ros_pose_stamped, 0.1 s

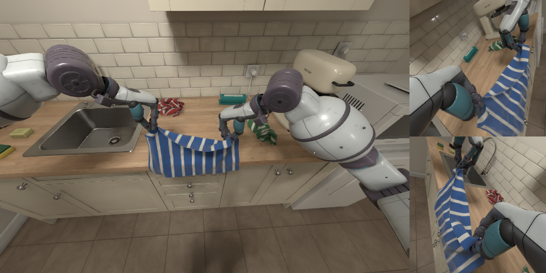R 567 -137 1063, -2 0 -100, 73 68 -1, 0, tips 22 49 153, 30 67 155, 6 64 153. L 601 159 1115, 0 0 -100, -74 67 0, 0, tips 20 -50 153, 30 -60 154, 5 -63 154. Base. Head -5 45. Camera 195 -7 1448, 70 -6 -71, -9 -100 0
right_pose: {position: {x: 0.5668, y: -0.1368, z: 1.0630}, orientation: {x: -0.398, y: -0.917, z: 0.005, w: 0.007}}
right_gripper: {position: 0.0000}
right_thumb: {thumb_x: 0.0218, thumb_y: 0.0489, thumb_z: 0.1526}
right_index: {index_x: 0.0299, index_y: 0.0673, index_z: 0.1547}
right_middle: {middle_x: 0.0064, middle_y: 0.0643, middle_z: 0.1534}
left_pose: {position: {x: 0.6014, y: 0.1588, z: 1.1146}, orientation: {x: 0.403, y: -0.915, z: 0.000, w: 0.003}}
left_gripper: {position: 0.0000}
left_thumb: {thumb_x: 0.0203, thumb_y: -0.0498, thumb_z: 0.1535}
left_index: {index_x: 0.0300, index_y: -0.0597, index_z: 0.1540}
left_middle: {middle_x: 0.0054, middle_y: -0.0626, middle_z: 0.1539}
base: {forward: 0.0000, left: 0.0000, turn_left: 0.000}
head: {pan: -0.086, tilt: 0.785}

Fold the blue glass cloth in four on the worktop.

right_pose: {position: {x: 0.5881, y: -0.1367, z: 1.0630}, orientation: {x: -0.402, y: -0.915, z: 0.003, w: 0.003}}
right_thumb: {thumb_x: 0.0228, thumb_y: 0.0609, thumb_z: 0.1484}
right_index: {index_x: 0.0295, index_y: 0.0577, index_z: 0.1511}
right_middle: {middle_x: 0.0061, middle_y: 0.0627, middle_z: 0.1525}
left_pose: {position: {x: 0.6307, y: 0.1593, z: 1.1116}, orientation: {x: 0.407, y: -0.913, z: 0.002, w: -0.001}}
left_thumb: {thumb_x: 0.0260, thumb_y: -0.0859, thumb_z: 0.1367}
left_index: {index_x: 0.0281, index_y: -0.0373, index_z: 0.1427}
left_middle: {middle_x: 0.0069, middle_y: -0.0518, middle_z: 0.1484}
base: {forward: 0.0002, left: 0.0000, turn_left: 0.000}
